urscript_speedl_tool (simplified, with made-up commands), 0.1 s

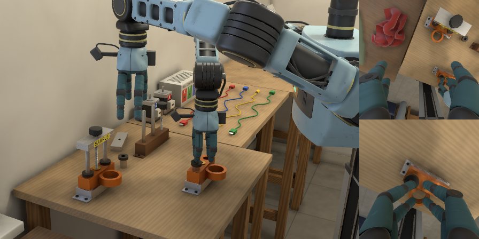R 84 533 1134, 1 100 0, -8 0 100, 12, tips 19 -14 131, 19 14 131, -19 14 131, -19 -14 131. L -92 346 992, 0 100 0, 3 0 100, 112, tips 19 66 131, 19 -66 131, -19 -66 131, -19 66 131. Base. Camera 1477, 1 36 93, 100 -4 0

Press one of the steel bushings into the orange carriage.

right: speedl(in_tool([-0.006, -0.005, 0.029, 0.00, 0.00, 0.00]), a=5)
right: rq_move(228)
right: set_thumb([0.000, 0.000, 0.000])
right: set_index([0.000, 0.000, 0.000])
right: set_middle([0.000, 0.000, 0.000])
right: set_ring([0.000, 0.000, 0.000])
left: speedl(in_tool([0.000, 0.000, 0.000, 0.00, 0.00, 0.00]), a=5)
left: rq_move(0)
left: set_thumb([0.000, 0.000, 0.000])
left: set_index([0.000, 0.000, 0.000])
left: set_middle([0.000, 0.000, 0.000])
left: set_ring([0.000, 0.000, 0.000])
set_base([0.000, 0.000, 0.00])
